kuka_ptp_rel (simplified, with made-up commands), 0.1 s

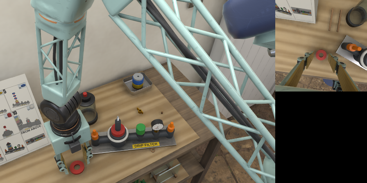R joints -34 44 125 0 11 34, 544 343 890, 0 0 -100, 0 -100 0, 68. Torso joints 220. Base. Camera 42 434 1805, 56 -38 -73, -51 -86 5

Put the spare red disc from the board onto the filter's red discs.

PTP_REL {A1 0.02, A2 0.46, A3 -0.12, A4 0.00, A5 -0.32, A6 -0.02}
